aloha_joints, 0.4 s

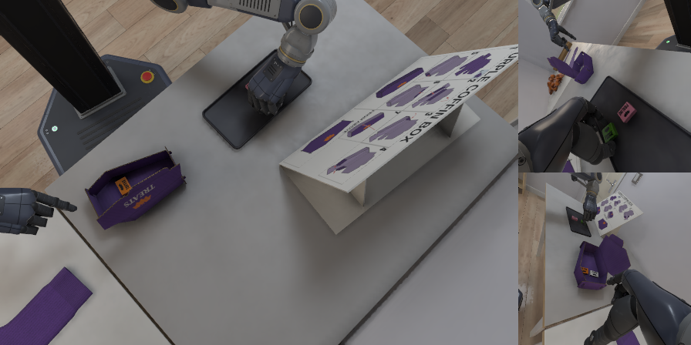R joints 16 8 -6 109 40 -97 -57, 414 -142 103, 5 8 -100, 51 85 9, 71, tips 15 -12 123, 15 105 124, 6 43 74, -10 40 66, -22 39 59. L joints 45 27 -9 70 42 -108 -122, 436 359 19, 22 0 -97, 0 100 0, 19, tips 15 -23 124, 15 -71 125, 6 -43 74, -10 -40 66, -21 -39 59. Torso joints 585. Base. Camera 758 126 916, -22 14 -97, 54 84 0
[0.781, 0.476, -0.154, 1.221, 0.737, -1.878, -2.135, 0.19, 0.015, -0.023, 0.124, 0.015, -0.071, 0.125, 0.006, -0.043, 0.074, -0.010, -0.040, 0.066, -0.021, -0.039, 0.059, 0.283, 0.146, -0.102, 1.894, 0.701, -1.691, -0.998, 0.74, 0.015, -0.012, 0.123, 0.015, 0.105, 0.124, 0.006, 0.043, 0.074, -0.010, 0.040, 0.066, -0.022, 0.039, 0.059, 0.585, 0.000, 0.000, 0.000]

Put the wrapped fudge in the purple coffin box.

[0.781, 0.475, -0.155, 1.214, 0.734, -1.871, -2.141, 0.14, 0.015, -0.027, 0.124, 0.015, -0.067, 0.125, 0.006, -0.043, 0.074, -0.010, -0.041, 0.066, -0.021, -0.039, 0.059, 0.282, 0.147, -0.102, 1.893, 0.701, -1.690, -0.997, 0.74, 0.015, -0.012, 0.123, 0.016, 0.106, 0.124, 0.006, 0.043, 0.075, -0.010, 0.040, 0.065, -0.022, 0.039, 0.059, 0.585, 0.000, 0.000, 0.000]
